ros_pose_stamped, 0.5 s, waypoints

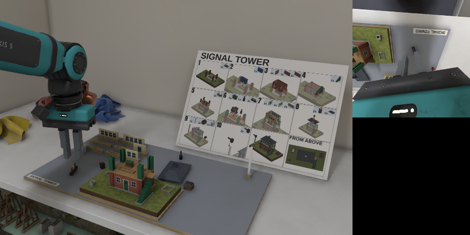R 568 -29 68, 0 -1 -100, -13 99 -1, 18. Camera -62 -475 450, 89 27 -36, 29 -96 2
pose: {position: {x: 0.5680, y: -0.0293, z: 0.0684}, orientation: {x: 0.064, y: -0.998, z: 0.004, w: 0.001}}
gripper: {position: 0.0177}

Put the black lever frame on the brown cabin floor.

pose: {position: {x: 0.5683, y: -0.0212, z: 0.0546}, orientation: {x: 0.115, y: -0.993, z: 0.000, w: -0.002}}
